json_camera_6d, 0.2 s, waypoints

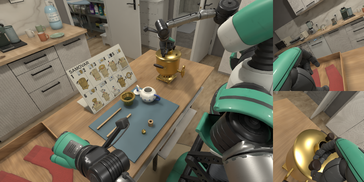R 176 -244 969, 5 75 66, 51 -58 63, 19, tips 15 30 124, 24 66 125, 6 64 125, -10 43 55, -22 41 51. L -190 171 464, -28 43 86, 86 51 3, 32, tips 16 -14 124, 15 -79 126, 6 -44 74, -10 -40 66, -21 -39 60. Base. Camera 699, -6 -76 -65
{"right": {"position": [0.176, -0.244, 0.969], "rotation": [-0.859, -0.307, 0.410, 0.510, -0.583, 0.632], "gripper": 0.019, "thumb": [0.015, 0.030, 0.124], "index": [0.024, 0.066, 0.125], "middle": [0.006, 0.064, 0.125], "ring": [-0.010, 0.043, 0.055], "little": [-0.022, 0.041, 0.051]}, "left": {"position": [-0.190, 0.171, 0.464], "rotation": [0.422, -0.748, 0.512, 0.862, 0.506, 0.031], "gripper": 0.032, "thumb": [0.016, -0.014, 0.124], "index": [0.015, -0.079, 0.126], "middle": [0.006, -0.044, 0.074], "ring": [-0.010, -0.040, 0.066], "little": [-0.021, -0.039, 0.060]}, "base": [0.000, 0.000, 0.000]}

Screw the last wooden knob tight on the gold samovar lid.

{"right": {"position": [0.174, -0.243, 0.969], "rotation": [-0.504, -0.545, 0.670, 0.862, -0.370, 0.347], "gripper": 0.005, "thumb": [0.017, 0.043, 0.120], "index": [0.023, 0.059, 0.123], "middle": [0.006, 0.058, 0.122], "ring": [-0.010, 0.043, 0.055], "little": [-0.022, 0.041, 0.051]}, "left": {"position": [-0.190, 0.171, 0.464], "rotation": [0.422, -0.749, 0.511, 0.862, 0.507, 0.030], "gripper": 0.032, "thumb": [0.016, -0.014, 0.124], "index": [0.015, -0.079, 0.126], "middle": [0.006, -0.044, 0.074], "ring": [-0.010, -0.040, 0.065], "little": [-0.021, -0.039, 0.059]}, "base": [0.000, 0.000, 0.000]}
